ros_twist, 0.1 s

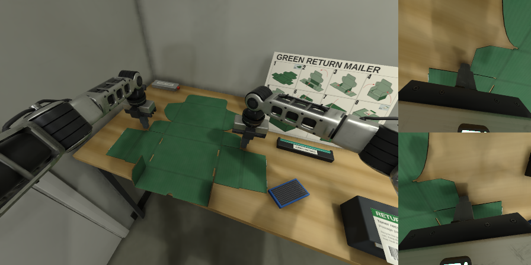R 511 -165 866, 0 0 -100, -23 -97 0, 0. L 608 239 867, -1 0 -100, -23 -97 0, 0. Base. Head 1 47. Camera 120 1 1347, 68 1 -73, 2 -100 0

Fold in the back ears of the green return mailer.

right_twist: {linear: {x: 0.005, y: 0.006, z: -0.011}, angular: {x: 0.00, y: 0.00, z: 0.00}}
right_gripper: {position: 0.000}
left_twist: {linear: {x: 0.007, y: -0.002, z: -0.001}, angular: {x: 0.00, y: 0.00, z: 0.00}}
left_gripper: {position: 0.000}
cmd_vel: {linear: {x: 0.000, y: 0.000}, angular: {z: 0.00}}
head: {pan: 0.00, tilt: 0.00}
